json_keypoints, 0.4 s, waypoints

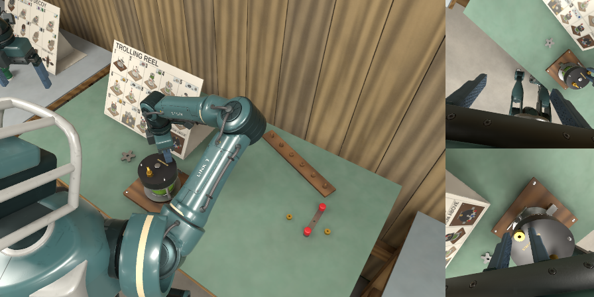R 441 -130 146, 1 0 -100, -92 -39 -1, 30. L 438 208 415, -1 0 -100, 0 -100 0, 110. Base. Camera -223 -403 990, 64 9 -77, 11 -99 -3
{"right": {"points": [439.6, -129.1, 266.0, 463.9, -120.0, 146.2, 417.9, -139.4, 145.8]}, "left": {"points": [438.8, 208.5, 534.7, 438.3, 143.1, 414.9, 438.1, 273.1, 414.5]}, "base": [0.0, 0.0, 0.000]}

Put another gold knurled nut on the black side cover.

{"right": {"points": [427.7, -169.7, 297.0, 450.5, -156.1, 177.3, 408.0, -184.0, 176.8]}, "left": {"points": [437.8, 208.3, 535.0, 438.1, 143.3, 415.1, 437.9, 273.3, 415.0]}, "base": [-0.5, 0.3, 0.000]}
